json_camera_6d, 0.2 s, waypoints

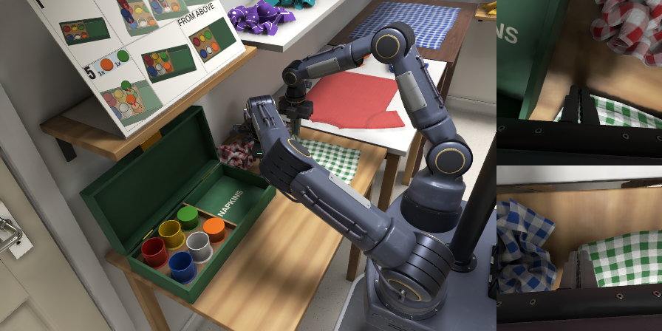R 170 -122 1330, 9 77 64, 87 25 -42, 2. L 55 12 1187, 9 77 63, 23 -63 74, 3. Base. Camera 802, -8 -77 -64
{"right": {"position": [0.170, -0.122, 1.330], "rotation": [0.478, -0.592, 0.649, 0.874, 0.247, -0.418], "gripper": 0.002}, "left": {"position": [0.055, 0.012, 1.187], "rotation": [-0.968, -0.085, 0.235, 0.235, -0.630, 0.740], "gripper": 0.003}, "base": [0.000, 0.000, 0.000]}

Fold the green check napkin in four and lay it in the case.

{"right": {"position": [0.167, -0.113, 1.340], "rotation": [0.478, -0.592, 0.649, 0.874, 0.249, -0.417], "gripper": 0.005}, "left": {"position": [0.052, 0.022, 1.198], "rotation": [-0.968, -0.095, 0.232, 0.239, -0.631, 0.738], "gripper": 0.006}, "base": [0.000, 0.000, 0.000]}
